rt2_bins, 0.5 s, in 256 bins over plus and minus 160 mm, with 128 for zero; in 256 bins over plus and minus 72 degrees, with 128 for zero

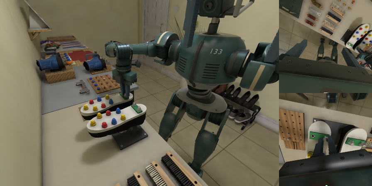R 353 -231 176, -1 1 -100, -13 99 1, 16. L 470 151 482, 0 0 -100, 0 -100 0, 110. Base. Camera 728 203 527, -63 -58 -52, -68 74 1

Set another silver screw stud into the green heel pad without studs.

0 128 128 126 127 128 57 255 128 128 128 128 128 128 0 128 128 128
